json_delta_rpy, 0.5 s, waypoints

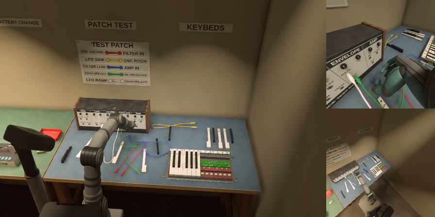R 584 -64 111, 50 40 -76, 33 -91 -26, 10, tips 14 23 90, 14 56 92, 5 36 63. Base. Camera -794 -384 1244, 81 6 -58, 7 -100 0

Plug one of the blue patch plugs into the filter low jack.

{"arm": {"position": {"x": -4.1, "y": -13.5, "z": -79.4}, "rotation": {"roll": -14.3, "pitch": -5.7, "yaw": 5.0}, "thumb": {"thumb_x": 0.1, "thumb_y": -0.4, "thumb_z": -0.4}, "index": {"index_x": -0.2, "index_y": 0.1, "index_z": -0.5}, "middle": {"middle_x": 0.0, "middle_y": 0.0, "middle_z": 0.1}}, "base": {"forward": 0.0, "left": 0.1, "turn_left": 0.0}}
